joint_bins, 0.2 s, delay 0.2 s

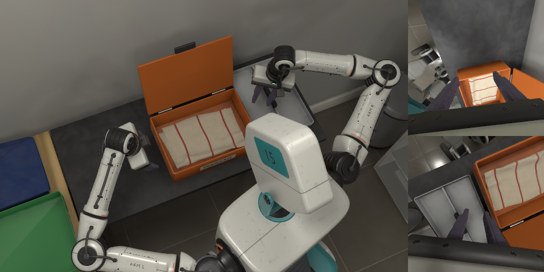R joints 121 68 -108 116 -75 87 -86, 406 -292 125, 7 9 -99, 73 67 12, 39. L joints 93 45 -72 101 104 -91 -49, 468 136 171, 6 -34 -94, 95 -27 16, 90. Torso joints 268. Base. Camera -89 434 1636, 31 -29 -91, -63 -78 4

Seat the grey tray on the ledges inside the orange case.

124 129 127 116 125 134 86 85 127 133 131 116 134 122 113 224 129 128 128 128
